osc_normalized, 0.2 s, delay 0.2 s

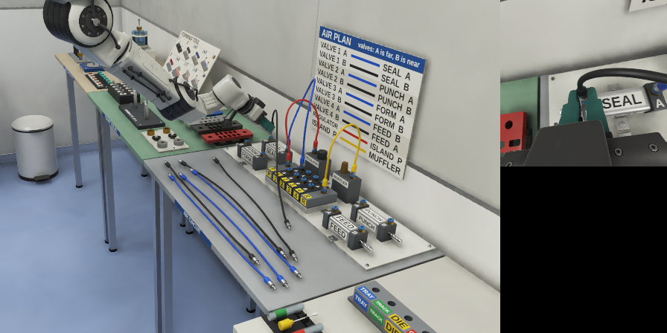R 1086 9 956, 67 -30 -68, -41 -91 0, 12. Base. Camera -377 -982 1615, 73 53 -42, 61 -79 5

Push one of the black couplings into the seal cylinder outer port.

[-0.001, -0.002, -0.026, -0.006, -0.005, 0.000, 1.00, 0.000, 0.000, 0.000]
